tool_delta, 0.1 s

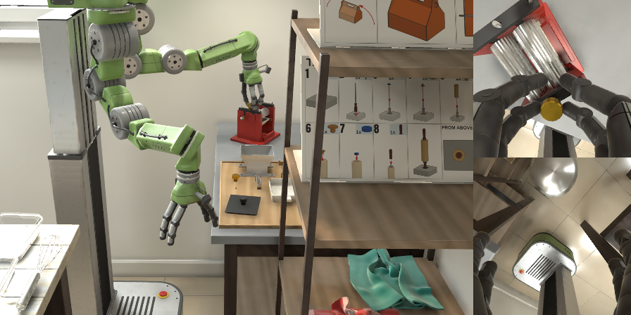R -115 782 1308, 0 100 0, -76 0 -65, 126, tips 18 -74 147, 18 74 147, -18 74 147, -18 -74 147. L 81 698 2166, 12 99 5, 42 -1 -91, 11, tips 18 15 145, 18 -13 145, -18 -19 147, -18 19 147. Base. Camera 869, 1 40 92, 100 -2 0

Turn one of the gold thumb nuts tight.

R500500500i500500500m500500500r500500500 L498508500492500558507t500502501i500496501m500504499r500496499 B500500500
